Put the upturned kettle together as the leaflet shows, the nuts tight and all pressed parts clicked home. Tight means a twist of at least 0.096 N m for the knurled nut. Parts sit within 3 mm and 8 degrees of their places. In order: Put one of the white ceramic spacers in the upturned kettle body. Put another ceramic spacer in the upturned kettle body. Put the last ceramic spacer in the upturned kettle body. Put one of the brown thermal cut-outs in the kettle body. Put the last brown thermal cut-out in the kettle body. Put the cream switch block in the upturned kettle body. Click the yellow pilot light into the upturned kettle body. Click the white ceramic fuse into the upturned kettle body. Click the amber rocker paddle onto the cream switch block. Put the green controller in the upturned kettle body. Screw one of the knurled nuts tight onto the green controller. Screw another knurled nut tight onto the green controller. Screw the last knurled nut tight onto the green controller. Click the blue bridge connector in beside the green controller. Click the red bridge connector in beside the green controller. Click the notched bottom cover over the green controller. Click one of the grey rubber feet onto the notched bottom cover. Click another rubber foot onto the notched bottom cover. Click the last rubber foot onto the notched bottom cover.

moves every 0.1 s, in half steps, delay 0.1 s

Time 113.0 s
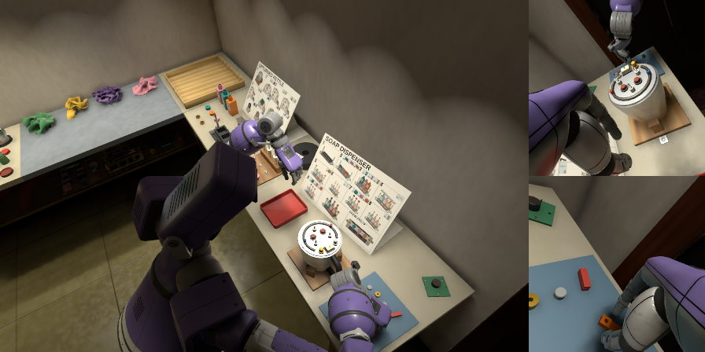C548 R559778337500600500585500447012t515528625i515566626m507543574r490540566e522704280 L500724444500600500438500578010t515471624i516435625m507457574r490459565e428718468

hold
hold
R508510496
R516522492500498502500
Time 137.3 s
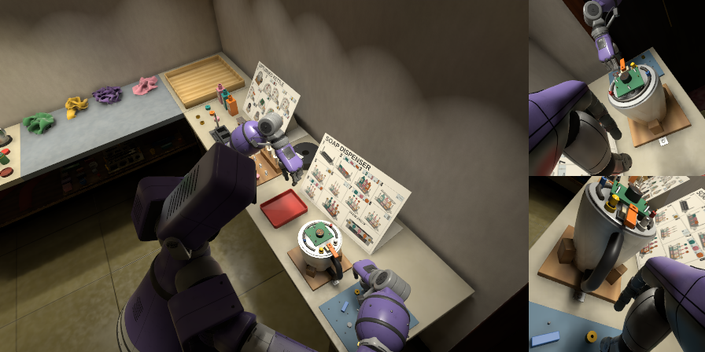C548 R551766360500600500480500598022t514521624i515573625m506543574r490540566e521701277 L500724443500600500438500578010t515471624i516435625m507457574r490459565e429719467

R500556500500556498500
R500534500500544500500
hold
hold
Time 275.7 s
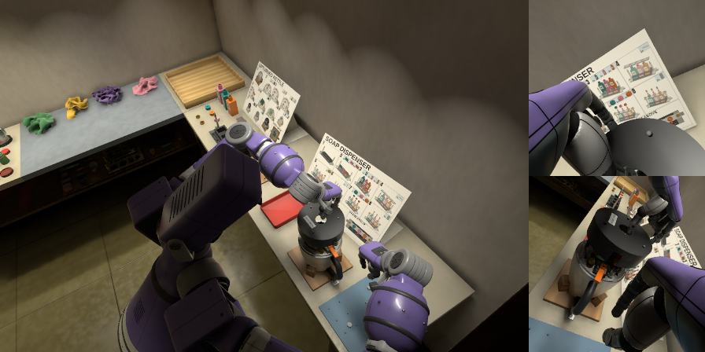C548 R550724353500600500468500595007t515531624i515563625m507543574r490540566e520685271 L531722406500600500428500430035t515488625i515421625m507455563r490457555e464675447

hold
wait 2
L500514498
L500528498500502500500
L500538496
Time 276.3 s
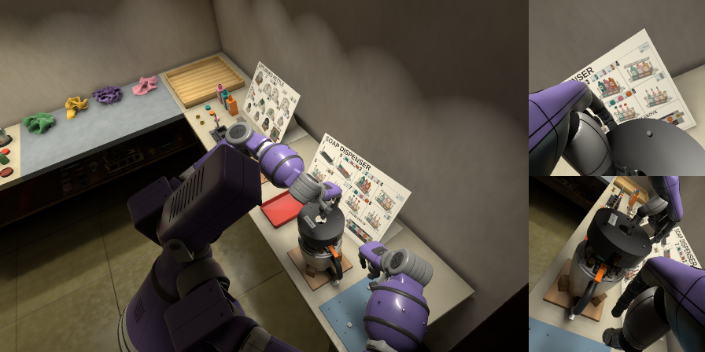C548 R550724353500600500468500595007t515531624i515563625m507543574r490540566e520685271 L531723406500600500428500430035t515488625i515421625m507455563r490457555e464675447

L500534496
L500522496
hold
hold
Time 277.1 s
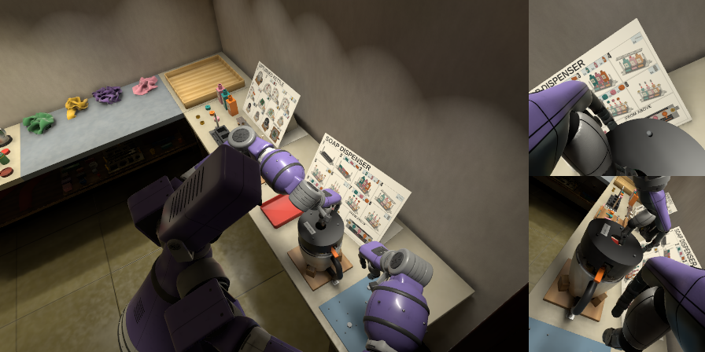C548 R550724353500600500468500595007t515531624i515563625m507543574r490540566e520685271 L531730405500600500428500431035t515488625i515421625m507455563r490457555e465679447

L500508500
L500512500
L500514500
L500518500
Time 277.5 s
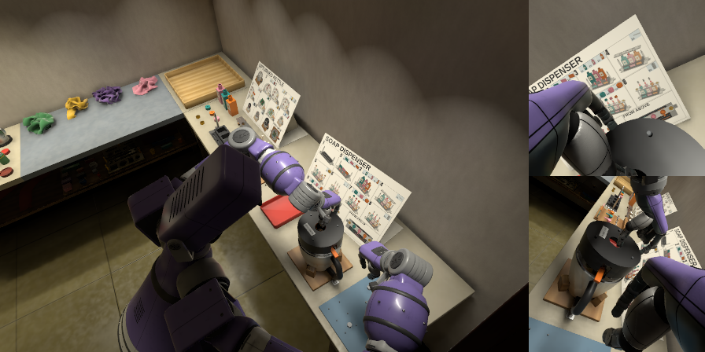C548 R550724353500600500468500595007t515531624i515563625m507543574r490540566e520685271 L530732405500600499428499431035t515488625i515421625m507455563r490457555e465681448

L500516500
L500518500
L500516500
L500512500
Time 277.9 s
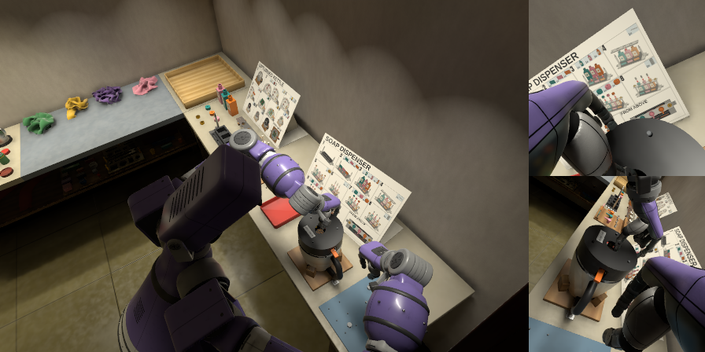C548 R550724353500600500468500595007t515531624i515563625m507543574r490540566e520685271 L530736405500600499428499431035t515488625i515421625m507455563r490457555e465683448

hold
L500502500
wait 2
Lt500489499i501511499
Lt501500500i500501500
Lt500501500i500499500
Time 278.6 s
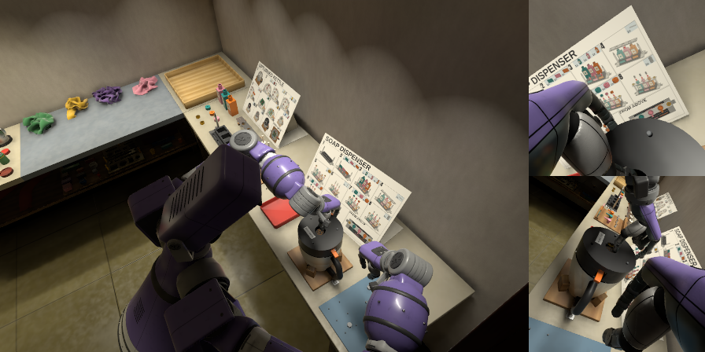C548 R550724353500600500468500595007t515531624i515563625m507543574r490540566e520685271 L531737405500600499428499431035t515488625i514421625m507455563r490457555e465684448

Lt500502500i500499500
Lt500502500i500498500
Lt500503500i500498500
Lt500506500i500493500m500501504r500501504
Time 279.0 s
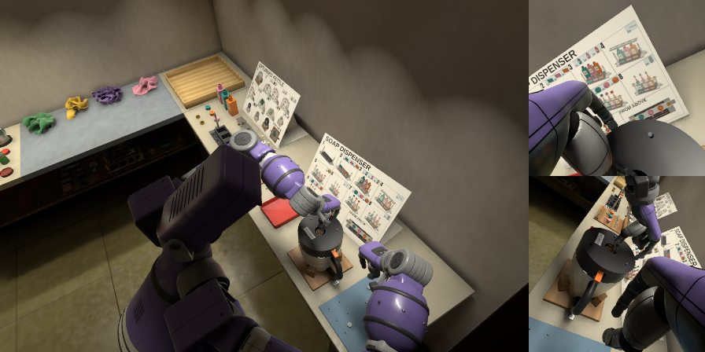C548 R550724353500600500468500595007t515531624i515563625m507543574r490540566e520685271 L530737405500600499428499431039t515490625i514419625m507455563r490457555e465684448

Lt500507500m500500506r500501505
Lm500500506r500501505
Lt500501500m500500506r500501506
L498492500t500498500m500501505r500501505e500488498
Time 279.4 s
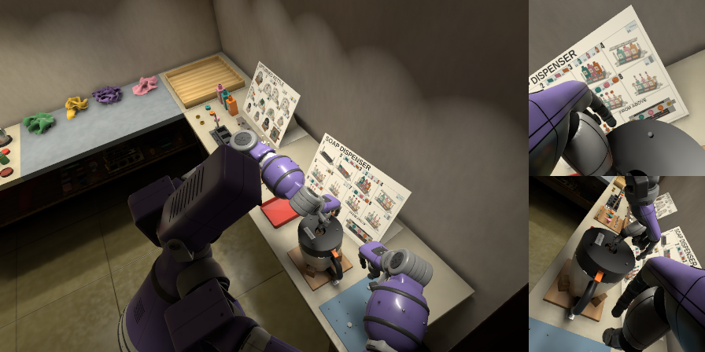C548 R550724353500600500468500595007t515531624i515563625m507543574r490540566e520685271 L530737405500600499428499431048t515497625i514412625m507456569r490458561e465684448

L498478498t500497500i501500500r500501504
L489472488m500500502
L471480471502500500500
L462490462r500500501
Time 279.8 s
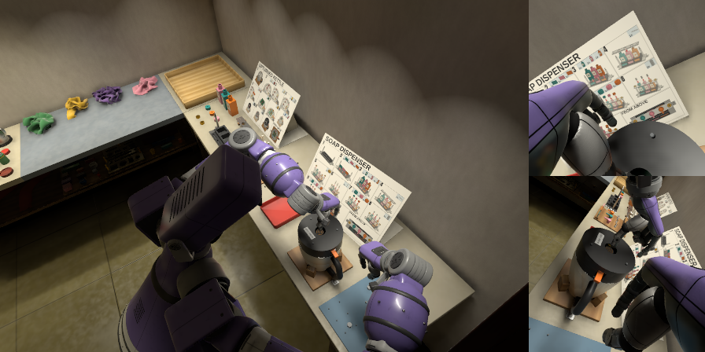C548 R550724353500600500468500595007t515531624i515563625m507543574r490540566e520685271 L529733404500600499428499431045t515495625i515412625m507457574r490460565e465681448

L464496462
L475500475
L489500488
hold
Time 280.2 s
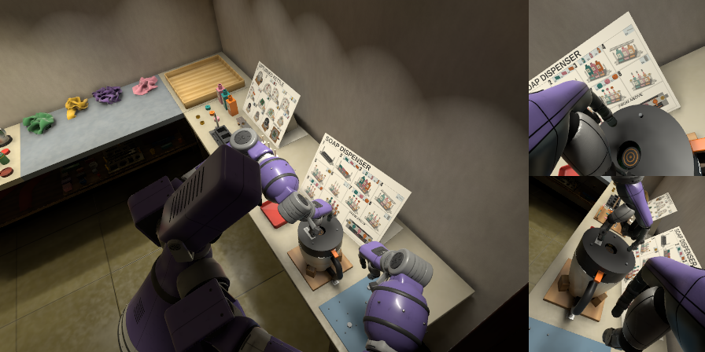C548 R550724353500600500468500595007t515531624i515563625m507543574r490540566e520685271 L522732397500600500428500431045t515495625i515412625m507456574r490460566e466680446

L500500500
hold
L500506500
L500514500
L500518500
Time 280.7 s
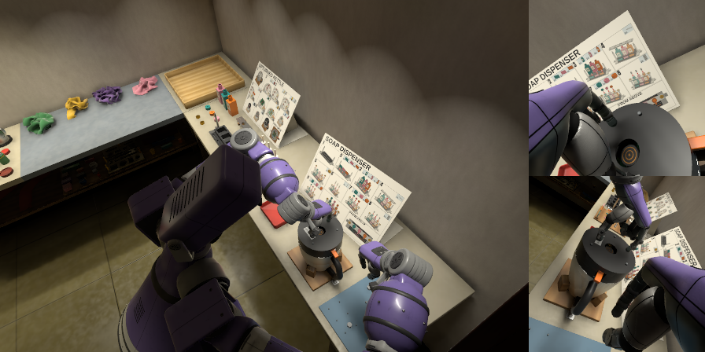C548 R550724353500600500468500595007t515531624i515563625m507543574r490540566e520685271 L522733397500600500428500431045t515495625i515412625m507456574r490460566e466681446

L500516500e502500496
L500512500
L500512500
hold
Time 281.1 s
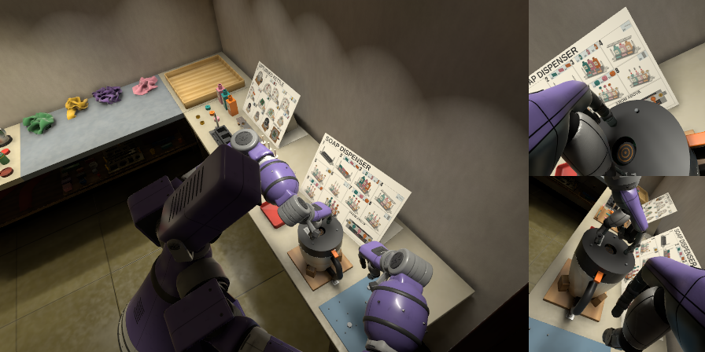C548 R550724353500600500468500595007t515531624i515563625m507543574r490540566e520685271 L522735397501600500428500431045t515495625i515412625m507456574r490460566e467681445

hold
L500502500
L500486500t501499500
L500478500
hold
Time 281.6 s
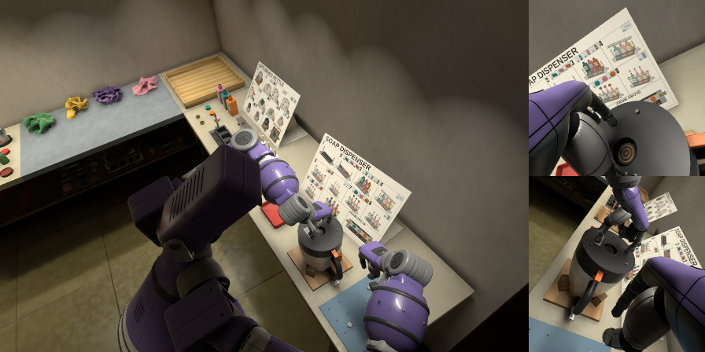C548 R550724353500600500468500595007t515531624i515563625m507543574r490540566e520685271 L522734397500600499428500431045t515494624i515412625m507456574r490460566e467681445

hold
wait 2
Rt500499500i500502500
Rt500490502i499512502 L500498500
Rt500475502i499527502
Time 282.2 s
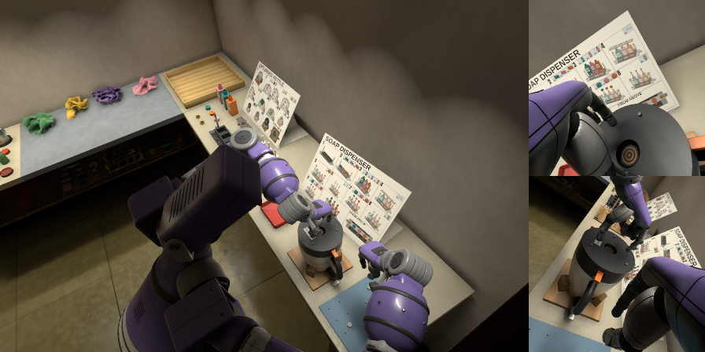C548 R550724353500600500468500595008t515531624i515563625m507543574r490540566e520685271 L522733397500600500428500431045t515494624i515412625m507456574r490460566e466680445

Rt500466500i499532500
Rt500467497i501530496
Ri501517496
hold
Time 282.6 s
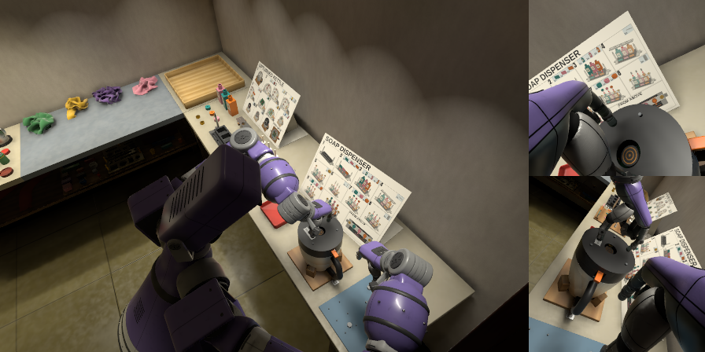C548 R550724353500600500468500595058t515497625i514598626m507543574r490540566e520685271 L522732397500600500428500431045t515494624i515412625m507456574r490460566e466680445

hold
hold
hold
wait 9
R502504500500502500500t500503501i500497501 L500500502500502500500
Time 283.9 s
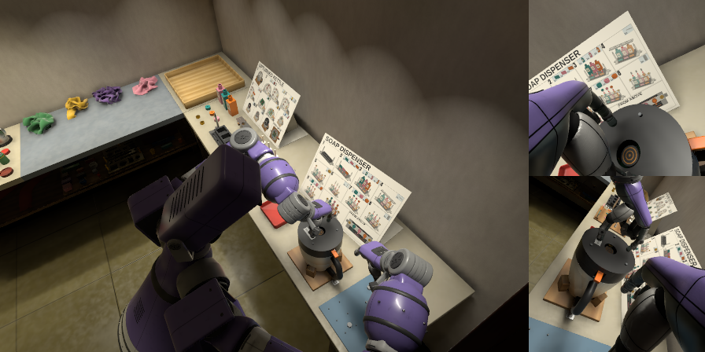C548 R550724353500600500468500595072t515488623i515605624m507543574r490540566e520685271 L522732397500600500428500431045t515494624i515412625m507456574r490460566e466680445

R506528506500516500500t500511502i500489502 L496496512500516500500
R511556512500532500500t500515501i500484500 L489492524500530500500
R515580517500540500500t500513499i500486496 L482490537500542500500
R519594519500540500500t500509495i500489490 L478490545500550500500
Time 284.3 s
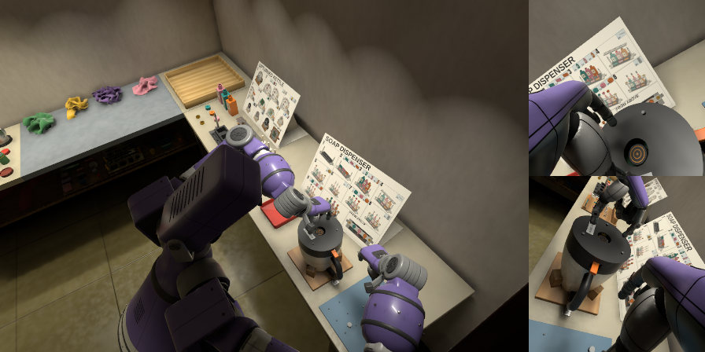C548 R551732355500600499483500599052t515500625i515591625m507543574r490540566e520687270 L521731400500600500418500442045t515494624i515412625m507456574r490460566e463680450

R521602521500540498500t500509489i501489484e502522502 L476492553500552500500e413502568
R523602521502540498500t501511484i501490487e504520506 L474492557500552500500
R521602521502540498500t501509487i501490493 L472490559500552500500
R521604521500540500500t501511492i501490498 L472490559500554500500
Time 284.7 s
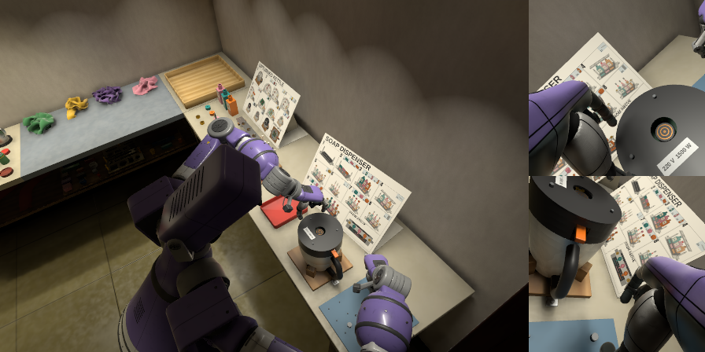C548 R556753359499600500512500599031t516514611i516576608m507543574r490540566e520692271 L516730411500600500403500476045t515494624i515412625m507456574r490460566e446680463

R521602521500540498500t501510497i501495499 L474492559500552500500
R523602521500542498500t501507499i501498499 L473492561500552500500
R519586519502540498500t500500499i500498499r500500499e513528531 L474490559500550500500
R515570515502538498500t500496500i500498500r500501500e511526528 L474490559500552500500
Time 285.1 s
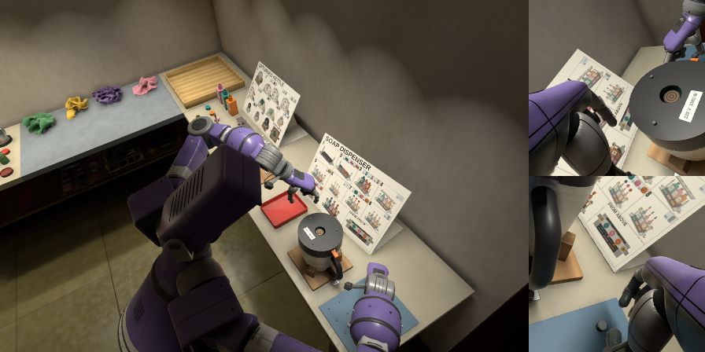C548 R560774363499600499540501592017t517524606i517570607m507543574r490540566e523699277 L510728423500600500401500514045t515494624i515412625m507456574r490460566e427683471

R510542508500524498500t500500501 L474490559500552500500
R504514504500510498500t500503501i500499501 L474492557500552500500
Rt500505500 L476494553500552502500
Rt500501499i500499500 L478492549500554500500
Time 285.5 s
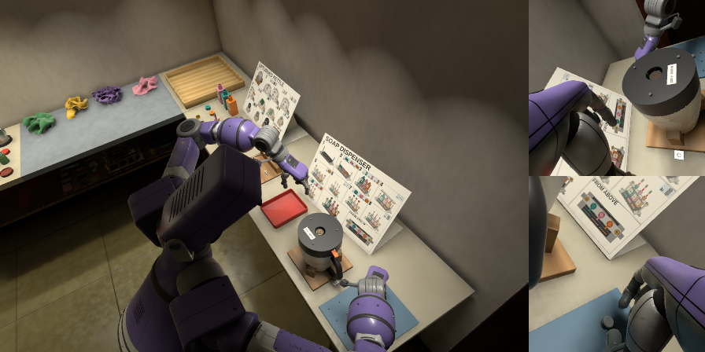C548 R562781365500600500553500585016t517524607i517568608m507543574r490541566e524702281 L504726435500600500413500549045t515494624i515412625m507456574r490460566e415686474

Rt501503499i501496499m500500498r500500498 L480492541500554500500
Rt500499500i500499500m499500500r500499500 L485494535502550500500e512498499
Rt500502499i500498499m500500499r500499499 L491498520502532500500
Rt500501500i500502500m500500501r500500501
